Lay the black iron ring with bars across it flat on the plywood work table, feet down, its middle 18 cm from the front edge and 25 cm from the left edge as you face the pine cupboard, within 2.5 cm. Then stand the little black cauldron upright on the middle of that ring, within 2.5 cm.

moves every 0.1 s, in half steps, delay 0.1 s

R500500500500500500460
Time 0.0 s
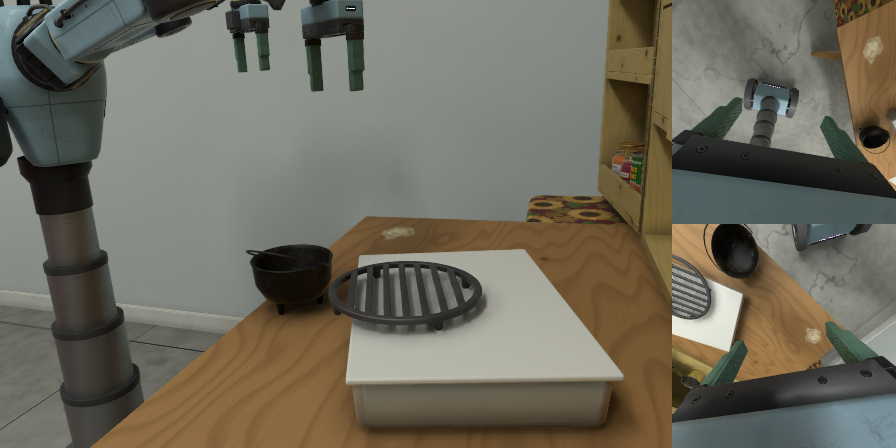C516 R499508480500600500447500585110e455470421 L455497565501600499552499414110e399460613

R503502501501500497460
R506504499501502493460
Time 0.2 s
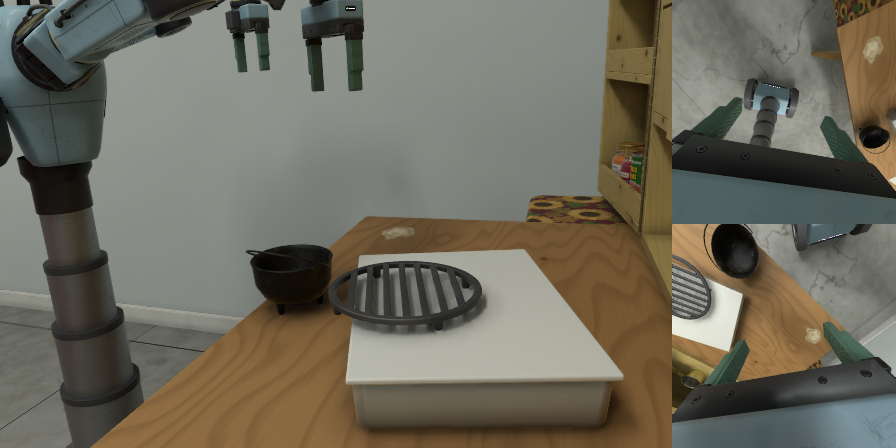C516 R499508480501600500447500585097e455470421 L455497565501600499552499414110e399460613

R513508498501506484460
R520510499503508476470
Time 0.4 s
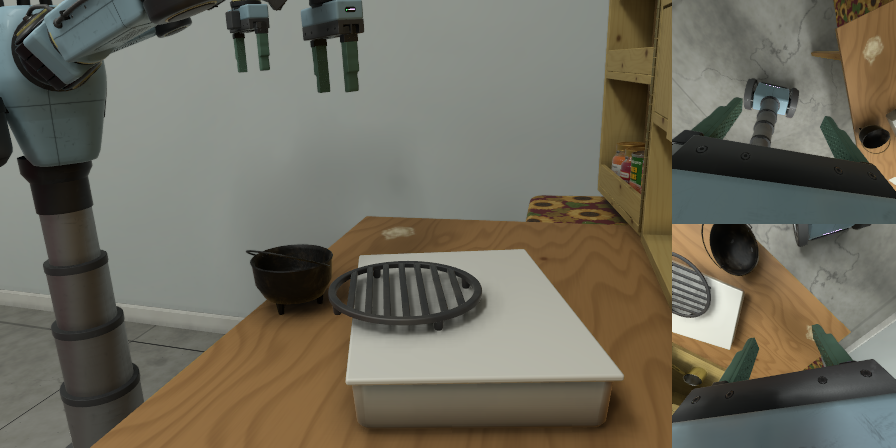C516 R500508479504600501448502586069e455470420 L455497565501600499552499414110e399460613

R526514498505508470500
R528516497508510467500
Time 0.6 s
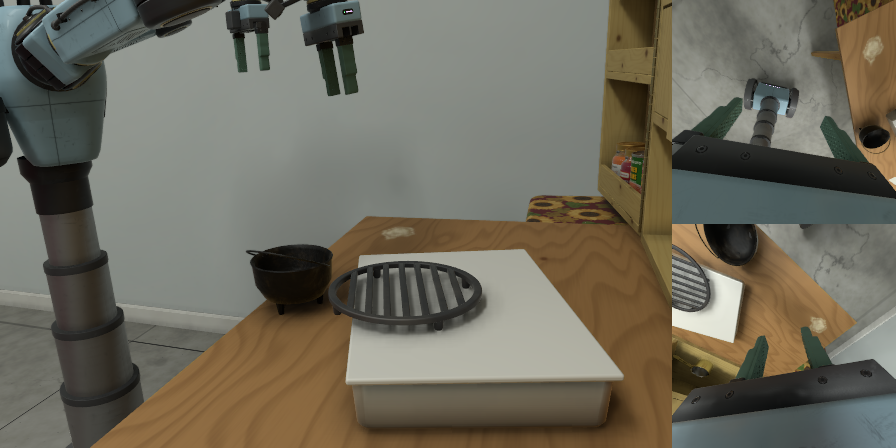C516 R502509479515599502452506587046e454472419 L455497565501600499552499414110e399460613

R528516497510512466500
R528516497511510465500
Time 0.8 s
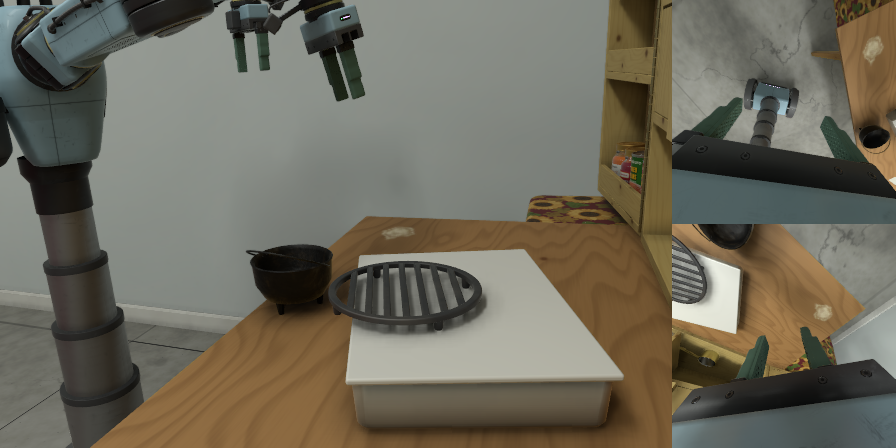C516 R505511479527596504456509590046e452474416 L455497565501600499552499414110e399460613

R527516495514510466500
R524518494517510467500
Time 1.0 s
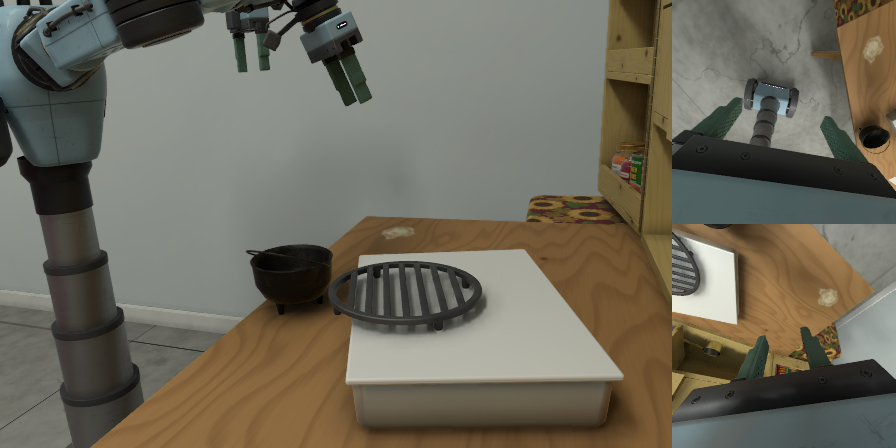C516 R508513479540591507461510591046e449477413 L455497565501600499552499414110e399460613

R522518491519510468500
R520516490521508471500
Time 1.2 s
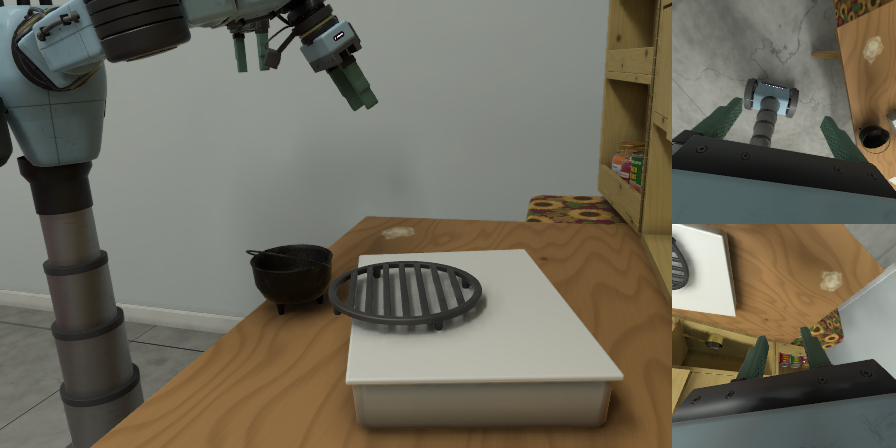C516 R511515478551585511466508594046e446481410 L455497565501600499552499414110e399460613

R518516486524508472500
R514518484527508473500
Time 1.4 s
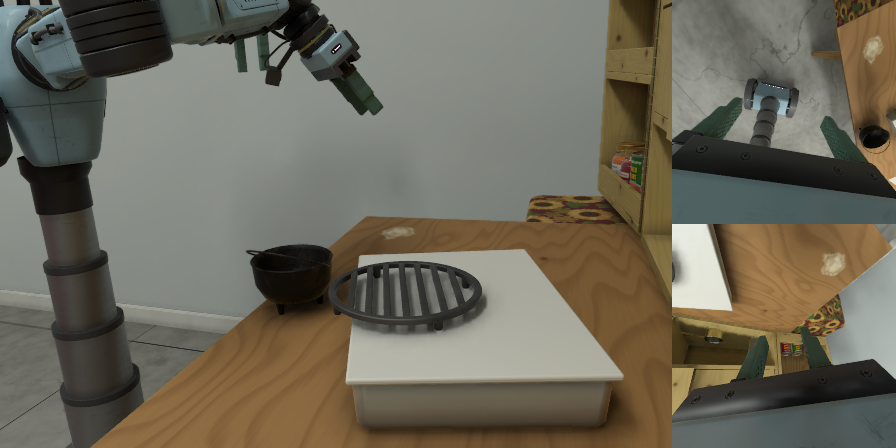C516 R513517477561578516469504595046e442485406 L455497565501600499552499414110e399460613

R511520481528510476500e443546468
R507520478529510478500e441550472
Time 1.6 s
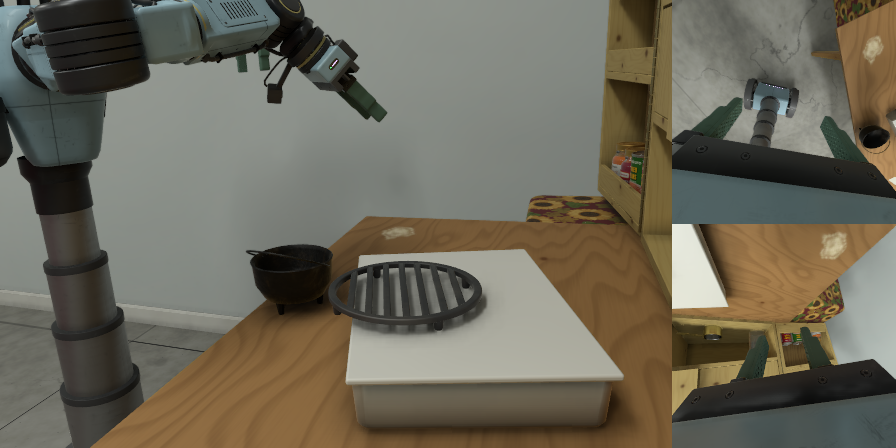C516 R515519475569569522473497596046e436489403 L455497565501600499552499414110e399460613

R504520473533508481500
R500522469533508485500
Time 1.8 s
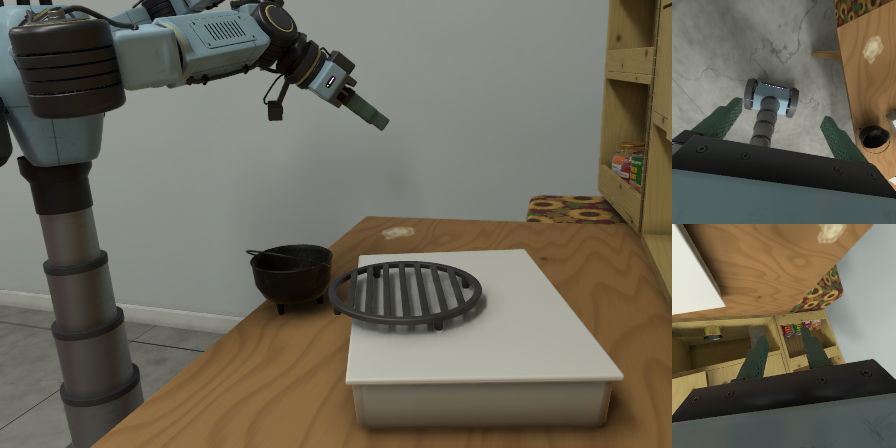C516 R515521472575561527476487596046e430495400 L455497565501600499552499414110e399460613

R493524465534510487500
R489524461535510489500
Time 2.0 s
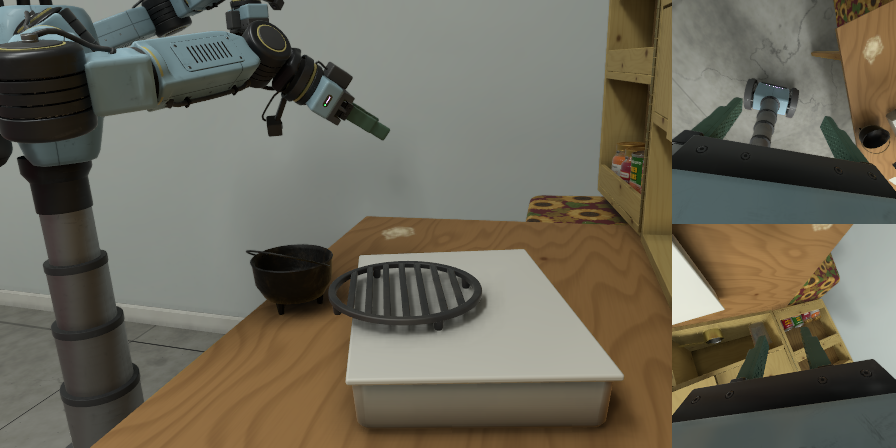C516 R515523469579553532478476595046e423500398 L455497565501600499552499414110e399459613

R486524455535512493500
R483526450537512497500
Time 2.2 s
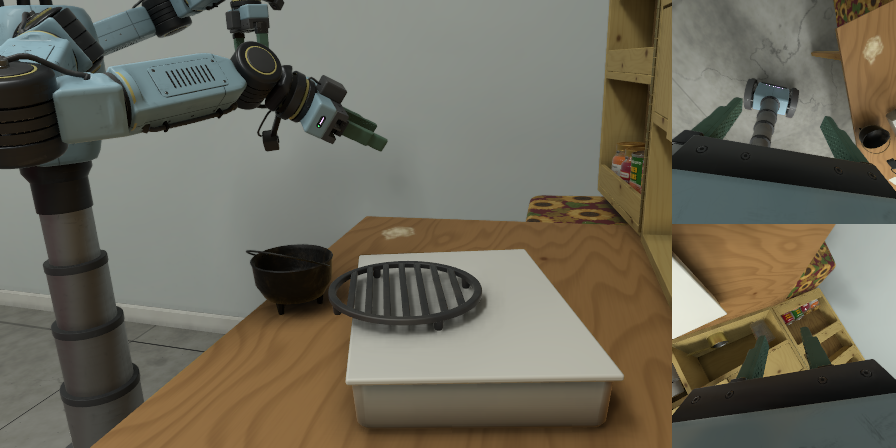C516 R514526464582546535481464591046e414505396 L455497565501600499552499414110e399460613

R480526447538512499500e422540502
R476526445537512501500e426530504
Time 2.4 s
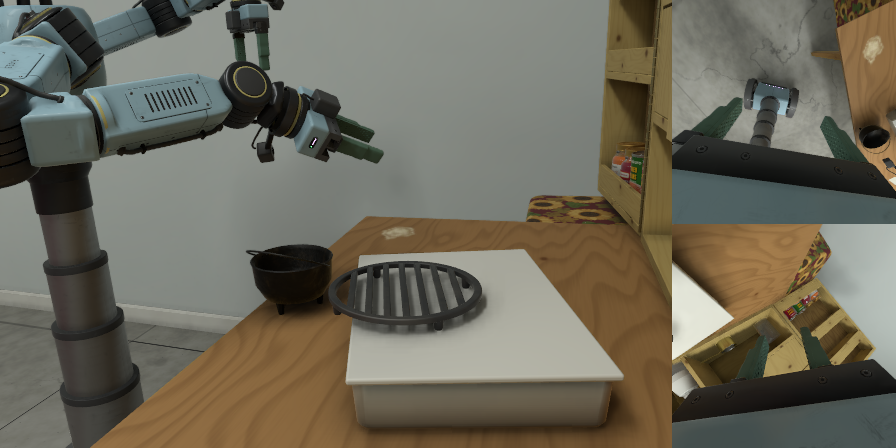C516 R512529459584540537484452586046e406510396 L455497565501600499552499414110e399460613

R473526442533514503500
R469528439534514505500
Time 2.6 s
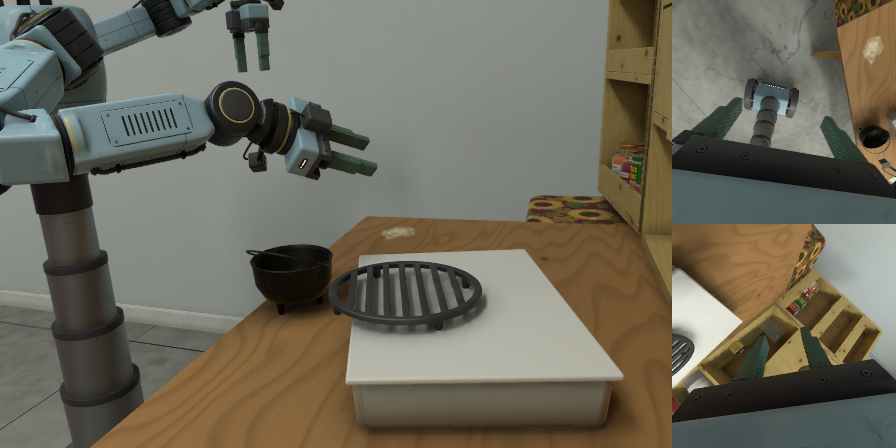C516 R509532452585535538489440579046e398513396 L455497565501600499552499414110e399460613

R468528438535514507500
R467526436533516508500
